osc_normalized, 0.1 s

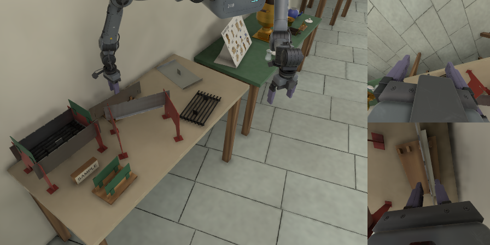R -55 -682 892, 0 0 -100, -93 -36 0, 32. L 533 -46 1071, 0 0 -100, 0 -100 0, 94. Base. Camera 1305 -846 1937, -65 28 -71, 40 92 -1

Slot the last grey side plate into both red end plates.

[0.000, 0.000, -0.035, 0.000, 0.000, 0.007, 0.32, 0.000, 0.000, 0.000, 0.000, 0.000, 0.000, -1.00, 0.000, 0.000, 0.000]
